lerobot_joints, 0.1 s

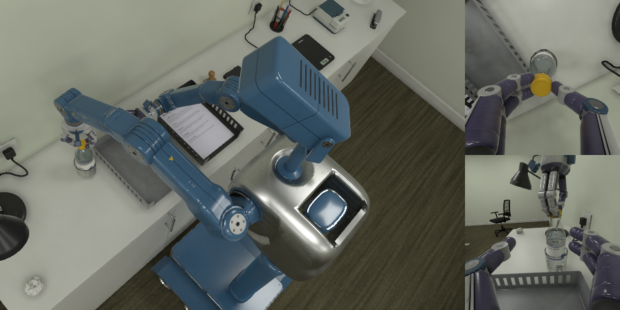R joints 95 -17 53 104 -80 -50, 622 169 209, 0 100 0, 100 0 -2, 78, tips 0 -48 145, 12 47 146, -12 47 146. L joints 124 11 61 -5 -63 -132, 662 316 229, -2 -2 -100, 57 82 -3, 22, tips 0 19 145, 12 -20 146, -12 -19 146. Torso joints 784. Camera -5 667 1501, 19 -49 -85, -71 -67 23
{"right_j1.pos": 94.5, "right_j2.pos": -17.2, "right_j3.pos": 52.9, "right_j4.pos": 103.5, "right_j5.pos": -79.7, "right_j6.pos": -49.8, "right_grip.pos": 62, "right_thumb_x.pos": 0.0, "right_thumb_y.pos": -48.3, "right_thumb_z.pos": 145.2, "right_index_x.pos": 11.5, "right_index_y.pos": 47.0, "right_index_z.pos": 146.3, "right_middle_x.pos": -11.5, "right_middle_y.pos": 46.8, "right_middle_z.pos": 146.1, "left_j1.pos": 123.9, "left_j2.pos": 11.0, "left_j3.pos": 61.2, "left_j4.pos": -5.5, "left_j5.pos": -62.7, "left_j6.pos": -131.7, "left_grip.pos": 17, "left_thumb_x.pos": 0.0, "left_thumb_y.pos": 19.5, "left_thumb_z.pos": 144.9, "left_index_x.pos": 11.5, "left_index_y.pos": -19.7, "left_index_z.pos": 146.4, "left_middle_x.pos": -11.5, "left_middle_y.pos": -18.6, "left_middle_z.pos": 146.3, "t1.pos": 783.5}

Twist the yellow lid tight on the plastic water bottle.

{"right_j1.pos": 94.7, "right_j2.pos": -17.2, "right_j3.pos": 53.1, "right_j4.pos": 103.6, "right_j5.pos": -79.8, "right_j6.pos": -50.0, "right_grip.pos": 62, "right_thumb_x.pos": 0.0, "right_thumb_y.pos": -48.0, "right_thumb_z.pos": 145.2, "right_index_x.pos": 11.5, "right_index_y.pos": 47.0, "right_index_z.pos": 146.3, "right_middle_x.pos": -11.5, "right_middle_y.pos": 46.8, "right_middle_z.pos": 146.1, "left_j1.pos": 124.2, "left_j2.pos": 11.0, "left_j3.pos": 61.4, "left_j4.pos": -5.5, "left_j5.pos": -62.9, "left_j6.pos": -131.7, "left_grip.pos": 5, "left_thumb_x.pos": 0.0, "left_thumb_y.pos": -4.1, "left_thumb_z.pos": 134.4, "left_index_x.pos": 11.5, "left_index_y.pos": 0.3, "left_index_z.pos": 138.5, "left_middle_x.pos": -11.5, "left_middle_y.pos": 0.3, "left_middle_z.pos": 138.4, "t1.pos": 783.7}
